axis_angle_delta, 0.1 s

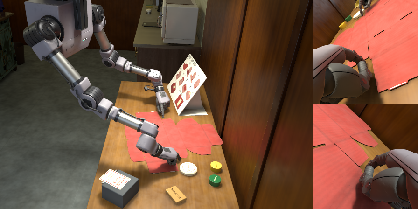R 619 -112 779, 13 12 -98, 73 66 18, 0, tips 33 78 94, 26 110 122, 5 40 64, -11 37 59, -27 36 54. L 425 350 778, 11 -13 -98, -64 75 -17, 0, tips 33 -78 94, 26 -110 121, 5 -40 64, -11 -37 59, -27 -36 54. Base. Camera 885 -1247 1763, -26 84 -49, 95 32 5

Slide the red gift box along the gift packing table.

right position: -0.3 0.1 0.0; thumb: 0.0 0.0 0.0; index: 0.0 0.0 0.0; middle: 0.0 0.0 0.1; ring: 0.0 0.0 0.0; little: 0.0 0.0 0.0
left position: -0.1 -0.3 0.0; rotation: 0.69 0.73 0.03 0.1; thumb: 0.0 0.0 0.0; index: 0.0 0.0 0.0; middle: 0.0 0.0 0.0; ring: 0.0 0.0 0.0; little: 0.0 0.0 0.0
base: 0.0 0.0 0.0
